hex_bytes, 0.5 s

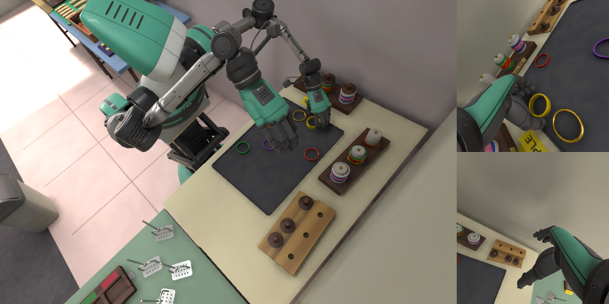R 11 513 355, 0 100 0, 62 0 -79, 96, tips 15 -12 123, 21 106 124, 4 106 125, -13 107 122, -28 104 102. L 181 944 679, 0 100 0, -26 0 97, 69, tips 15 -4 124, 21 -89 125, 4 -89 126, -12 -89 122, -27 -88 109. Base. Camera 985, -17 85 50, 98 20 0

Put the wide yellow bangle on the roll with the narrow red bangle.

8008008008008008000008008008008008008008008008008008008008008008007F980594681C80680296180076B80180088080080087F7F68008818007FF841811800800800
